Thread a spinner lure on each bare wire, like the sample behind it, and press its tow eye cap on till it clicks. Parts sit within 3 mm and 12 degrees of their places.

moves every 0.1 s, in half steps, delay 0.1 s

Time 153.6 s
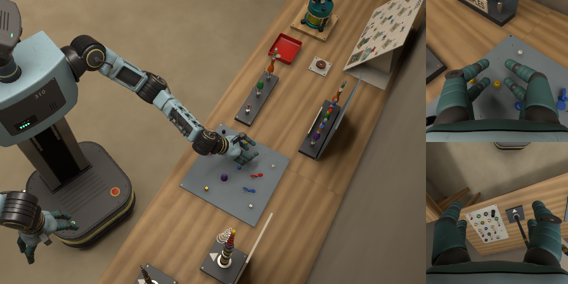C562 R407776325500600500574500567112t519434631i519566631m481566631r481434631e333735337 L551851430579559518522500403025t519520631i519480631m481480631r481521631e456823477

L498522500e490510488
L498520502e486512485
L496516501e484512485
Le490506488
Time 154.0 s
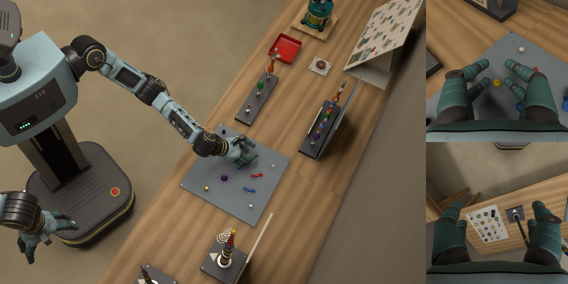C562 R407776325500600500574500567112t519434631i519566631m481566631r481434631e333735337 L551855429579559518522500403025t519520631i519480631m481480631r481521631e455824476

hold
L498500500
hold
hold
hold
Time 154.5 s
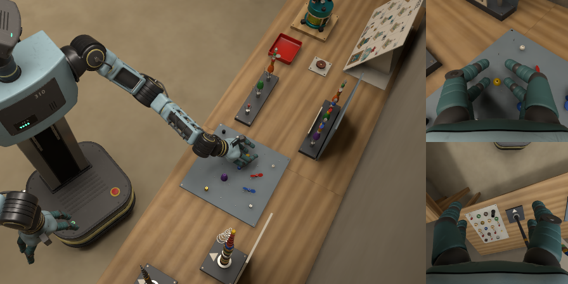C562 R407776325500600500574500567112t519434631i519566631m481566631r481434631e333734337 L551856429579559518522500402025t519520631i519480631m481480631r481520631e454825475

Lt500494500i500505500m500504500r500495500
hold
Lt500494500i500505500m500504500r500495500
Lt500494500i500505500m500504500r500495500
Lt500494500i500505500m500504500r500495500
